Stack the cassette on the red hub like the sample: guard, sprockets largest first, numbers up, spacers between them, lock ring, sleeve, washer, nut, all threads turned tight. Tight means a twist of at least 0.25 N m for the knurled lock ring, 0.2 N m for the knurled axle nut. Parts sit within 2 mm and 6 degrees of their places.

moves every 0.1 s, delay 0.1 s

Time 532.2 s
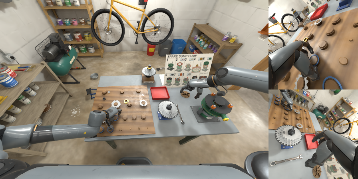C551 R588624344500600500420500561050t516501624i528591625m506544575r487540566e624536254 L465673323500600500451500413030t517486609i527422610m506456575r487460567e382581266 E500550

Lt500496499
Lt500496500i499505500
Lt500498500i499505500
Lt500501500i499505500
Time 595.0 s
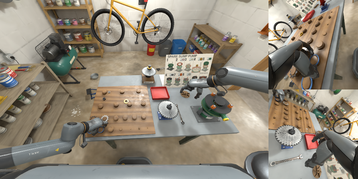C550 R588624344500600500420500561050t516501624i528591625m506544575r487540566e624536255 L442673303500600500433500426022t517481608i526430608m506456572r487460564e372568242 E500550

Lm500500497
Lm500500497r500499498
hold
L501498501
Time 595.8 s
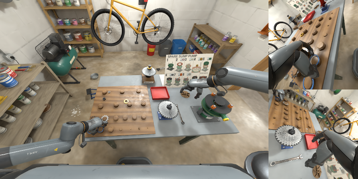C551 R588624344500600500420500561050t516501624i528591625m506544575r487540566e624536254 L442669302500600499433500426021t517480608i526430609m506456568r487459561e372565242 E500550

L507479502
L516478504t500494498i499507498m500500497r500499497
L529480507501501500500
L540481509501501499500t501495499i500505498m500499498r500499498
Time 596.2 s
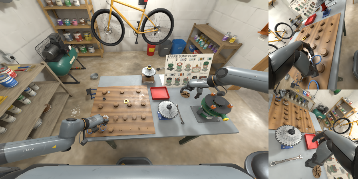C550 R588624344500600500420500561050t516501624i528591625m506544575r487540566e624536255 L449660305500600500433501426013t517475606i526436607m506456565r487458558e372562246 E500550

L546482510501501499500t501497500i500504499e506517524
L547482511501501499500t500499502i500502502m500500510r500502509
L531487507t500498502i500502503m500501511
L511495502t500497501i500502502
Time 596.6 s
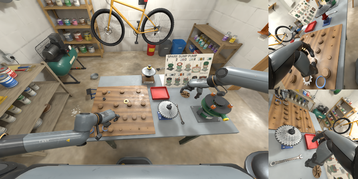C551 R587625344500600500420500561050t516501624i528591625m506544575r487540566e623536254 L467654308501600501432502427008t518472608i525439608m506456572r487460564e375569255 E500550

L501499500t500496500i500504500
Lt499496500i499505500
L500500500t499496500i499505500
Li500505500
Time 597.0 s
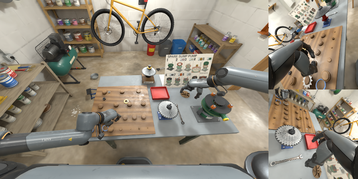C550 R588624344500600500420500561050t516501624i528591625m506544575r487540566e624536255 L467653308502600501432502427001t517468608i525444609m506456575r487460567e375570256 E500550

Lt500496500i499505500
Lt500496500
Lt501496500
Lt500495500i500501500
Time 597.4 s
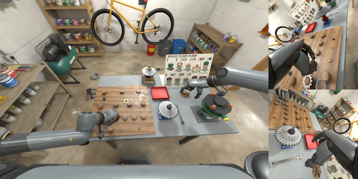C551 R587625344500600500420500561050t516501624i528591625m506544575r487540566e624536254 L467653308502600501432502427000t517463608i524449609m506456575r487460567e375570256 E500550

Lt500495500
Lt500495500
L498500499t500501499
L491501498500499500500t500509501i501492501
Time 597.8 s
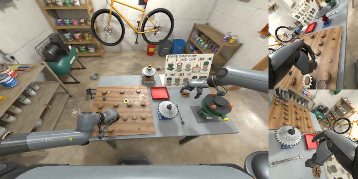C551 R587625344500600500420500561050t516501624i528591625m506544575r487540566e624536254 L467653308502600501432502427000t517460608i524448610m506456575r487460567e375569255 E500550

L484503497500497500500t500519501i502481501
L477505496500496500500t500523501i502477500
L472506495499496500500t500517501i502481500
L469507494499496501500t500510501
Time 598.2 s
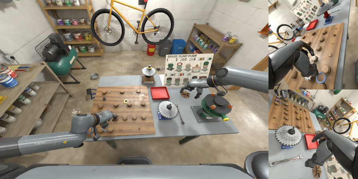C551 R588624344500600500420500561050t516501624i528591625m506544575r487540566e624536254 L458655307502600501436502423025t517482610i526426610m506456575r487460567e373564250 E500550

L467507494500495501500t500504499
L465508494500494500500
L465508493500494500500
L464508493499495501500
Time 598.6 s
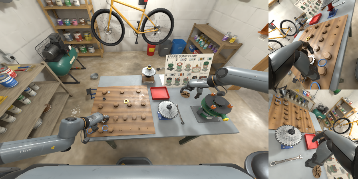C551 R587625344500600500420500561050t516501624i528591625m506544575r487540566e624536254 L443658304501600501443501418030t517486609i527422610m506456575r487460567e371557241 E500550

L465507494499495501500
L469506495500495500500
L473506495500496500500
L478505496500497500500
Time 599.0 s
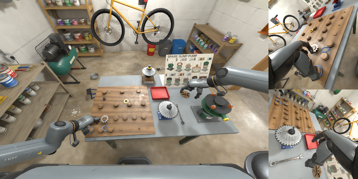C551 R587625344500600500420500561050t516501624i528591625m506544575r487540566e624536254 L429661302500600500448500414031t517486609i527422610m506456575r487460567e370553235 E500550

L484504497500497500500
L491502499
hold
L500500500
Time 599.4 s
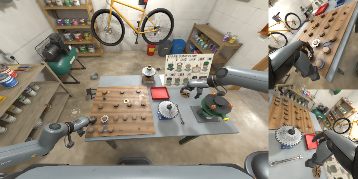C550 R588624344500600500420500561050t516501624i528591625m506544575r487540566e624536255 L424662301500600500451500413031t517486609i527422610m506456575r487460567e371553233 E500550

hold
hold
L500508500
L500515500
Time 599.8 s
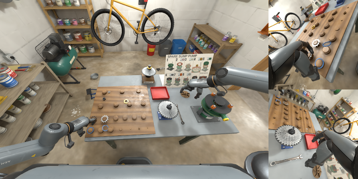C551 R587625344500600500420500561050t516501624i528591625m506544575r487540566e624536254 L424664301500600500451500413031t517486609i527422610m506456575r487460567e370554232 E500550

L500516501
L500514500
L500511500
L500509500
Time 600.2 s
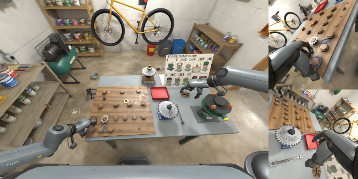C551 R588625344500600500420500561050t516501624i528591625m506544575r487540566e624536254 L424670301500600500451500413031t517486609i527422610m506456575r487460567e371561232 E500550

L500508500
L500507500
L500504500
hold
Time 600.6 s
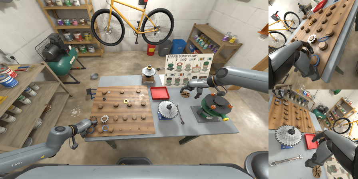C551 R588625344500600500420500561050t516501624i528591625m506544575r487540566e624536254 L424673301500600500451500413031t517486609i527422610m506456575r487460567e371564231 E500550

hold
hold
Lt501495499i500504499
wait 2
Lt500496499i500505499
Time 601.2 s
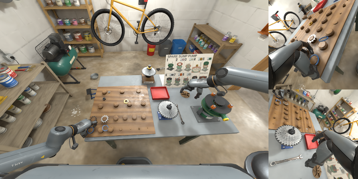C551 R588625344500600500420500561050t516501624i528591625m506544575r487540566e624536254 L424673301500600500451500413024t518482608i526425609m506456575r487460567e371564231 E500550

Lt500497500i500505500
Lt500498500i500505500
Lt500501500i500501499
Lt500498499i500503498m500500498r500500498
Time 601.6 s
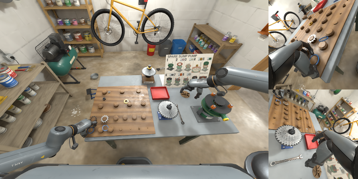C551 R587625344500600500420500561050t516501624i528591625m506544575r487540566e624536254 L424673301500600500451500413022t517481608i526429609m506456575r487460567e371563231 E500550

Lt500497499m500500497r500500497
Lt500495499i500503499
Lm500500497r500500497
Li500504499m500500497r500500497
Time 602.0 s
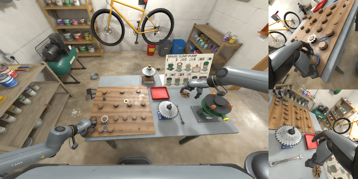C550 R588624344500600500420500561050t516501624i528591625m506544575r487540566e624536255 L424673301500600500451500413021t517480607i526429608m506456572r487460563e371563231 E500550

Lm500500497
L500500500i500505499m500500497r500500497
L500499500
L500496500t501496499m500500497r500499497
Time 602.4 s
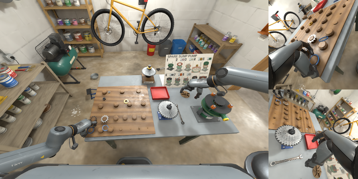C551 R587625344500600500420500561050t516501624i528591625m506544575r487540566e624536254 L424672301500600500451500413021t517480608i526429609m506456568r487459560e371563231 E500550

L500493500
L501494500m500500497r500499498
hold
hold
